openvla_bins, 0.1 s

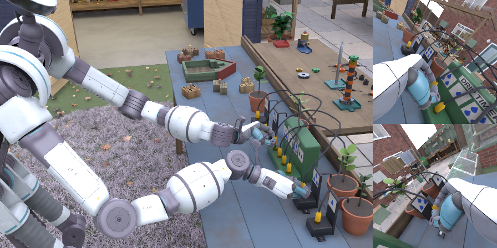R 405 221 1392, 85 21 49, 36 45 -82, 2, tips 24 41 133, 27 71 135, 9 56 79. L 370 68 1670, 90 43 2, -20 46 -86, 2, tips 24 -41 133, 27 -71 135, 9 -56 78. Base. Camera 954, -4 -88 -48

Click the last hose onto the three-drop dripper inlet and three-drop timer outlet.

128 128 128 128 128 128 1 128 128 128 128 128 128 128 128 128 128 128 128 128 128 128 0 128 129 129 128 127 129 128 128 128 128 128 128
